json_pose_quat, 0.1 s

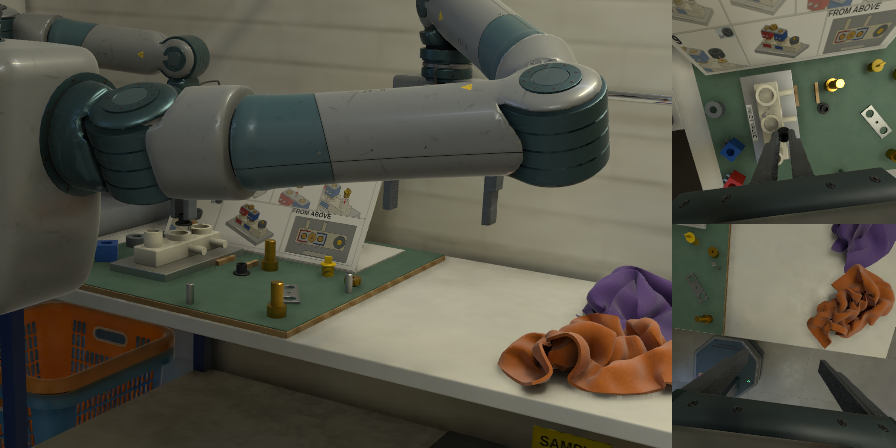R 417 -433 220, 0 0 -100, 0 -100 0, 128. L 575 108 110, 0 -1 -100, 0 -100 1, 17. Base. Camera -775 -967 495, 84 49 -23, 51 -86 4
{"right": {"position": [0.417, -0.433, 0.220], "rotation": [0.000, -1.000, 0.001, 0.001], "gripper": 0.128}, "left": {"position": [0.575, 0.108, 0.110], "rotation": [0.003, 1.000, 0.000, 0.000], "gripper": 0.017}, "base": [0.000, 0.000, 0.000]}

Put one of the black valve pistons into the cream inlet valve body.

{"left": {"position": [0.590, 0.132, 0.099], "rotation": [-0.001, 1.000, 0.000, 0.003], "gripper": 0.000}}
